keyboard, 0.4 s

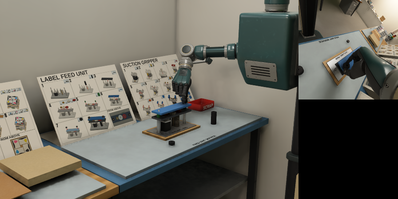R 156 462 1718, -2 100 0, -31 0 -95, 9, tips 14 30 124, 16 64 125, 6 45 63, -10 43 56, -22 41 51. Base. Camera 597, 0 26 97, 100 0 0

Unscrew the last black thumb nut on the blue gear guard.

> a1 f1 q28 x9 thumb -2 -13 4 index -2 13 4
